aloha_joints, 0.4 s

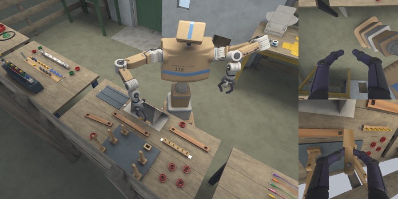R joints 105 60 -105 97 -64 6 71, 464 -365 1073, 30 22 -93, 48 81 35, 15, tips 0 -15 145, 0 17 146. L joints 145 35 -117 125 -73 37 -127, 307 260 1204, 2 4 -100, -53 -85 -5, 20, tips 0 19 146, 0 -18 147. Torso joints 617. Base. Camera 1152 -265 2200, -61 -4 -79, -1 100 -4
[2.525, 0.616, -2.046, 2.190, -1.276, 0.651, -2.219, 0.16, 0.000, 0.019, 0.146, 0.000, -0.018, 0.147, 1.832, 1.045, -1.840, 1.695, -1.125, 0.108, 1.242, 0.12, 0.000, -0.015, 0.145, 0.000, 0.017, 0.146, 0.617, 0.000, 0.000, 0.000]

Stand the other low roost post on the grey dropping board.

[2.525, 0.616, -2.046, 2.190, -1.276, 0.651, -2.218, 0.17, 0.000, 0.019, 0.146, 0.000, -0.019, 0.147, 1.774, 0.746, -1.880, 1.490, -1.136, -0.106, 1.324, 0.00, 0.000, 0.016, 0.128, 0.000, -0.028, 0.115, 0.617, 0.000, 0.000, 0.000]
